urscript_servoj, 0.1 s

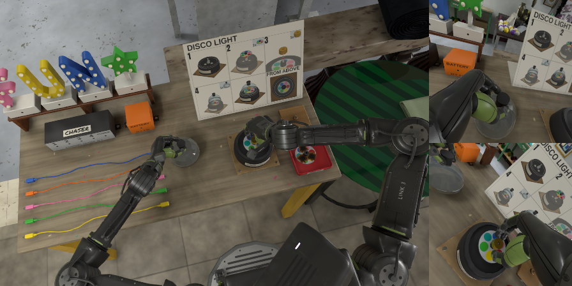R joints 113 31 -114 110 69 -54 69, 503 -58 97, 1 -1 -100, 94 35 1, 28, tips 14 25 124, 24 68 126, 7 69 126, -10 40 65, -21 39 59. L joints 64 67 -72 112 56 -30 92, 544 192 93, 22 -76 -61, -96 -28 0, 10, tips 15 -29 124, 15 -63 126, 6 -45 63, -10 -43 56, -22 -42 51. Torso joints 372. Base. Camera 81 135 1084, 41 -5 -91, -21 -98 -4
servoj([1.9800, 0.5488, -1.9975, 1.9186, 1.2001, -0.9401, 1.1975]) # right
rq_move(181) # right
set_thumb([0.014, 0.025, 0.124]) # right
set_index([0.024, 0.068, 0.126]) # right
set_middle([0.007, 0.069, 0.126]) # right
set_ring([-0.010, 0.040, 0.065]) # right
set_little([-0.021, 0.039, 0.059]) # right
servoj([1.1214, 1.1740, -1.2532, 1.9533, 0.9705, -0.5285, 1.6052]) # left
rq_move(229) # left
set_thumb([0.015, -0.029, 0.124]) # left
set_index([0.015, -0.063, 0.126]) # left
set_middle([0.006, -0.045, 0.063]) # left
set_ring([-0.010, -0.043, 0.056]) # left
set_little([-0.022, -0.042, 0.051]) # left
set_torso([0.372])
set_base([0.000, 0.000, 0.0000])

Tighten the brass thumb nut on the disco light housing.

servoj([1.9511, 0.6171, -1.9828, 1.8606, 1.3966, -0.7596, 0.7072]) # right
rq_move(180) # right
set_ring([-0.010, 0.040, 0.066]) # right
servoj([1.1244, 1.1748, -1.2527, 1.9540, 0.9746, -0.5310, 1.6032]) # left
rq_move(255) # left
set_thumb([0.016, -0.040, 0.121]) # left
set_index([0.017, -0.053, 0.123]) # left
set_torso([0.371])
set_base([0.000, 0.000, 0.0001])
